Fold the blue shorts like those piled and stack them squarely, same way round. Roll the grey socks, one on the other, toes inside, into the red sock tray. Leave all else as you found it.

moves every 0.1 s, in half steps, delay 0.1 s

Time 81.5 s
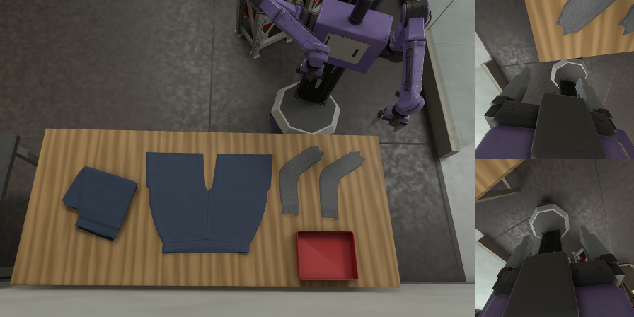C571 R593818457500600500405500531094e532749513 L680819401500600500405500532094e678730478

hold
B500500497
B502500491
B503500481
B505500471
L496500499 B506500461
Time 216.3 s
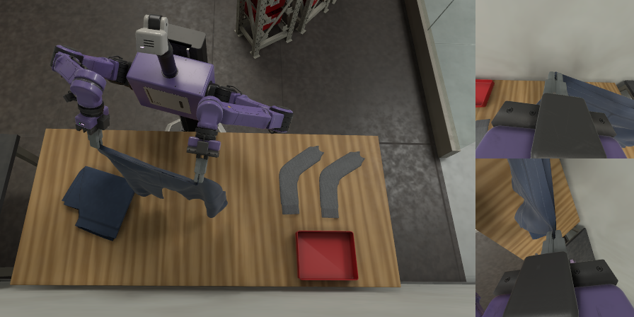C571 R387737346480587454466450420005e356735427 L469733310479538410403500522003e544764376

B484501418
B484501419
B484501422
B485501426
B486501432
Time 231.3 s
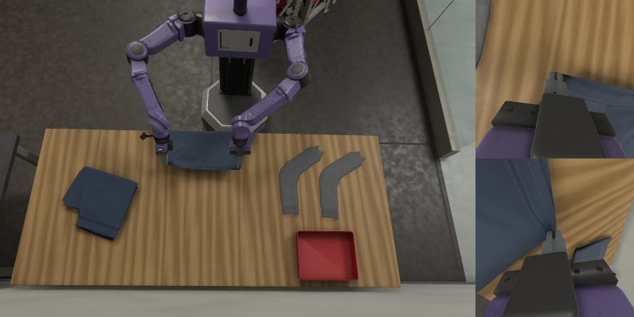C571 R426853364499585447499447415005e398792471 L514850360501580440400500498003e576787445

B509500500
B520500500
B531500500
B541500500
B550500500
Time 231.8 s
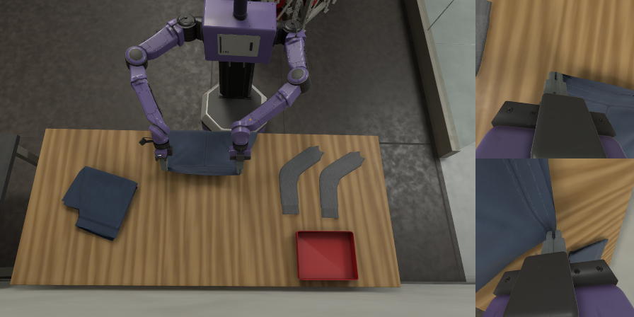C571 R426853352499584447499447416005e398792459 L514850348501580440400500498003e576787433

B557500500
B562500500
B566500500
B569500500
B570500501
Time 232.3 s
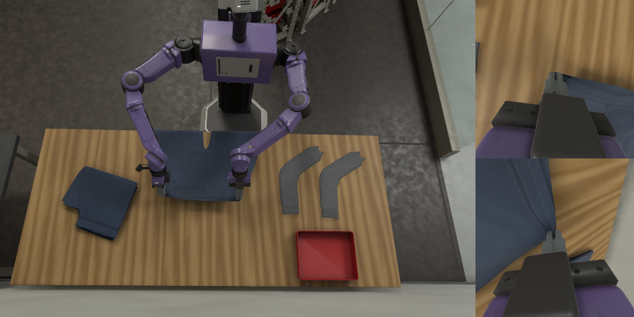C571 R425853319499585447499447415005e397792425 L513850315501580440400500498003e575787400

B568500501
B565500501
B561500500
B555500501
B546500501
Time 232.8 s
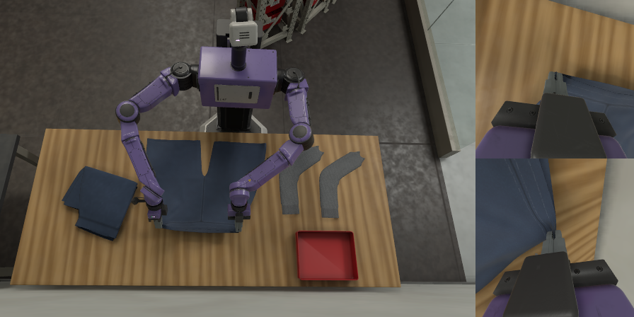C571 R424853285499585447499447415005e396792392 L513850281502580440400500498003e575787367

B537500500
B528500500
B518500500
hold
hold
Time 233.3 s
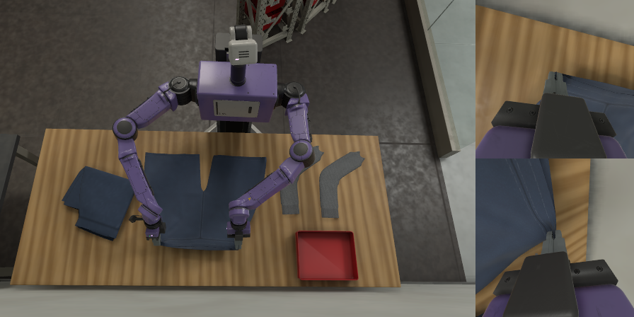C571 R424853271499585447499447415005e396792379 L512850268502580440400500498003e574787354

hold
hold
hold
hold
hold
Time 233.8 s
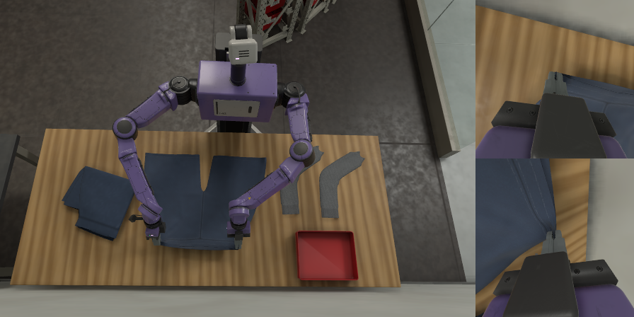C571 R424853272499585447499447415005e396792379 L512850268502580440400500497003e574787355

hold
R500504500 L500500500
R500510498502500500500 L500504498
R500518498 L500508498
R500520498504500501500 L500510498
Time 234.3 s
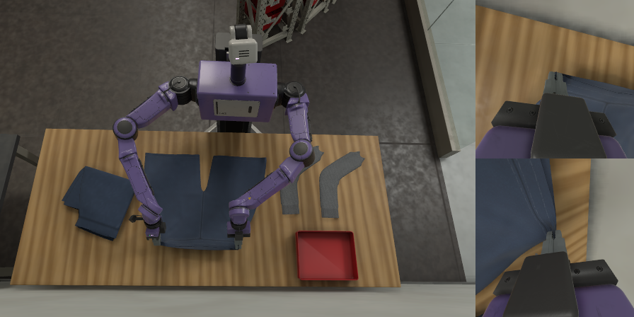C571 R424854272499585447499447415005e396792379 L512850268502580440400500497003e574788355

R502522499504500499500 L500510498502500500500
R502524499506502500500 L500510498
R500526498 L501510496502502500500
R500526498506502501500 L501512496
R500526498 L501512496
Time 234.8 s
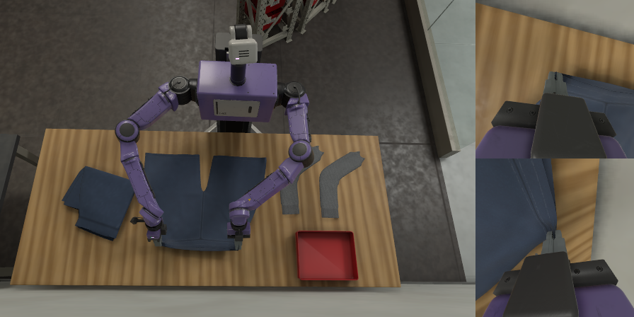C571 R424859271499587450498450413005e398794376 L512853268501580440400500498003e573789354

R502524499504500501500 L500510498
R500520498504500499500 L500508498
R500516498 L500506498502500500500
hold
R500506500 L502502500
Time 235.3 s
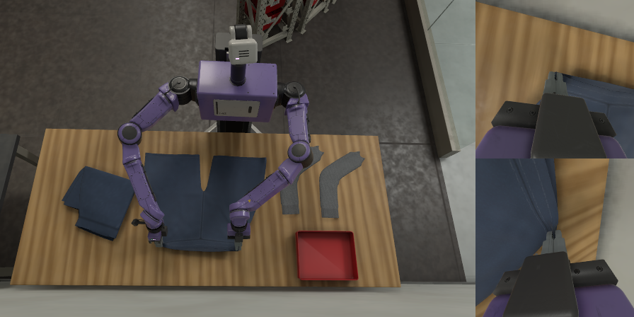C571 R424863271499588453498453412005e400795375 L512854267501581441400500498003e573790354

hold
hold
hold
R500498498502500500510
R500496498502500500509
R501496496
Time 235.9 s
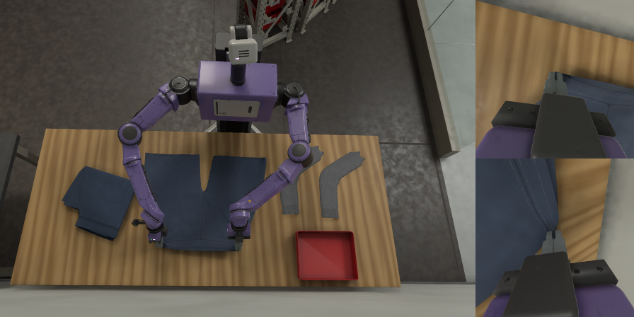C571 R424864271499588453498453412015e401795374 L512855267501581441400500498003e573790354

R501496496502500500504
R500496494504500501500
R500496492504500501507
R500496490504500499500
R501498488
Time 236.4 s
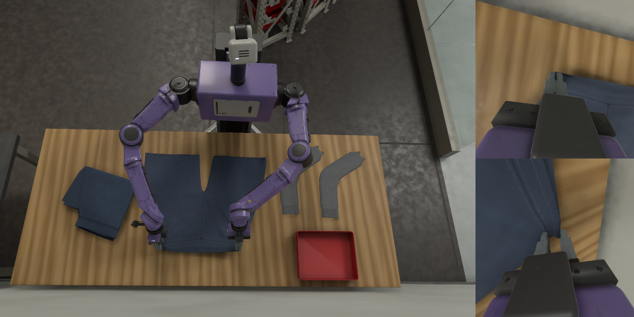C571 R425863270499589455498455411024e403795373 L513855267501581441400500498003e573790354

R500498484
R499498479
R500498473498500501500
R501500471496500501500
R501500469
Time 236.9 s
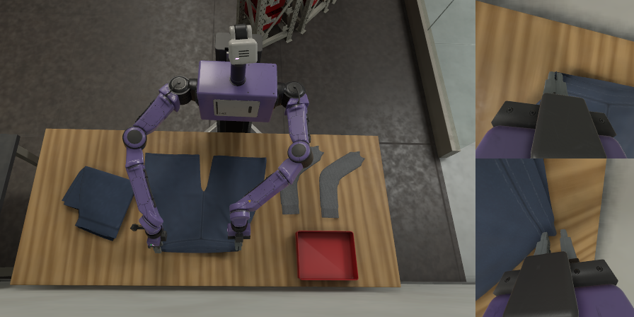C571 R424863266499590456498456410024e407796370 L513855267501581441400500498003e573790354

R499500469496500501500
R499496471494500500500
R500490475492500500500
R500476482492500500500e500502498
R502462484492500500500
